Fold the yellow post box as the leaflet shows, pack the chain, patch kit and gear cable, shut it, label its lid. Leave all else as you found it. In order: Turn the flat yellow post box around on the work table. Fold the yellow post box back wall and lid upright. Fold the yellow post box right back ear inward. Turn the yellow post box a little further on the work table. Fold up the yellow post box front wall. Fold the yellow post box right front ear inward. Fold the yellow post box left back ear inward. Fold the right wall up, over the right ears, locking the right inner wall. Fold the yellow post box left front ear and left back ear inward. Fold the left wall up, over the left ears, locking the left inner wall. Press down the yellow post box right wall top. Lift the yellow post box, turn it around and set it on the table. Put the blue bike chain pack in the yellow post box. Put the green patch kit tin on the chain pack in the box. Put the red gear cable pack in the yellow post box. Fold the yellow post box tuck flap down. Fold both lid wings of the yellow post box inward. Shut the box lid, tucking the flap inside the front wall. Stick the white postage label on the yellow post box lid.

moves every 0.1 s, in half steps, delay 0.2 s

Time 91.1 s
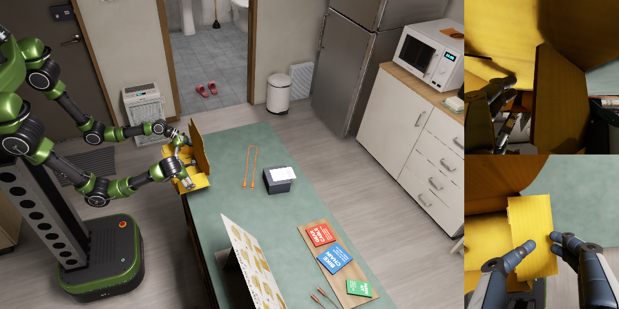C544 R449788499533593513535501406022t500482645i512521647m488521647e356766467 L440803554541563434585499552081t500551645i512454646m488453647e316770573

R496532508t500480504
R496538508t500479504
R496540508t500478504
Rt500477504
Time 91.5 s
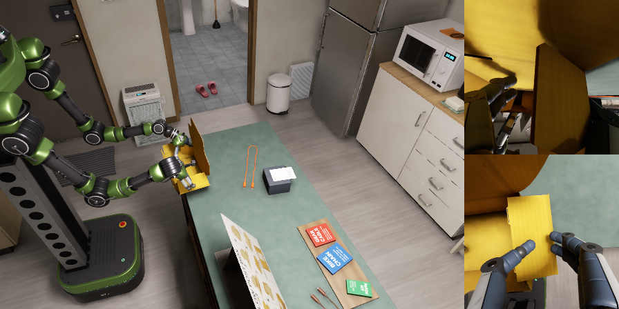C544 R449788499534593514535501406022t500482645i512521647m488521647e356766467 L440803554541563434585499552081t500551645i512454646m488453647e316770573

R498540505t500476504 L496522501
Rt500475505
Rt500475505
Rt500474505
